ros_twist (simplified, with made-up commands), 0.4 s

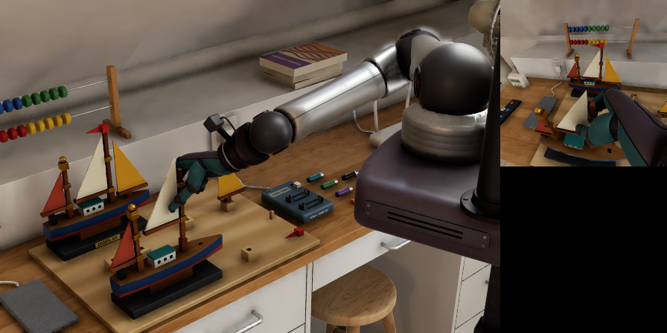R 536 98 197, 25 60 -76, 93 -37 1, 0, tips 15 39 124, 23 52 126, 6 53 125, -10 43 56, -22 41 51. Base. Camera -260 1064 891, 48 -75 -45, -84 -54 -1

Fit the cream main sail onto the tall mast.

twist: {linear: {x: 0.000, y: 0.001, z: -0.074}, angular: {x: 0.00, y: 0.00, z: 0.00}}
gripper: {position: 0.000}
thumb: {thumb_x: 0.002, thumb_y: -0.003, thumb_z: 0.001}
index: {index_x: 0.001, index_y: 0.003, index_z: 0.001}
middle: {middle_x: 0.001, middle_y: 0.004, middle_z: 0.001}
ring: {ring_x: 0.000, ring_y: 0.000, ring_z: 0.000}
little: {little_x: 0.000, little_y: 0.000, little_z: 0.000}
cmd_vel: {linear: {x: 0.000, y: 0.000}, angular: {z: 0.000}}
